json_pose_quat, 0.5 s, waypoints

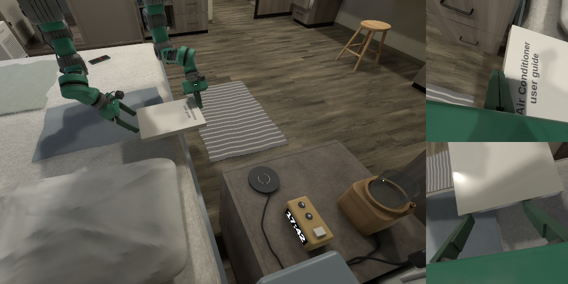R 416 -124 112, 15 56 -82, 97 -26 0, 104. L 507 157 100, 66 -16 -74, -25 -97 -1, 0. Base. Camera 1144 -222 681, -56 39 -73, 58 82 -1
{"right": {"position": [0.416, -0.124, 0.112], "rotation": [0.186, -0.757, -0.579, -0.240], "gripper": 0.104}, "left": {"position": [0.507, 0.157, 0.100], "rotation": [0.041, 0.924, -0.120, 0.360], "gripper": 0.000}, "base": [0.000, 0.000, 0.000]}

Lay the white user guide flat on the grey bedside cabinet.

{"right": {"position": [0.453, 0.005, 0.118], "rotation": [0.200, -0.742, -0.588, -0.253]}, "left": {"position": [0.533, 0.270, 0.102], "rotation": [0.048, 0.924, -0.109, 0.363]}}
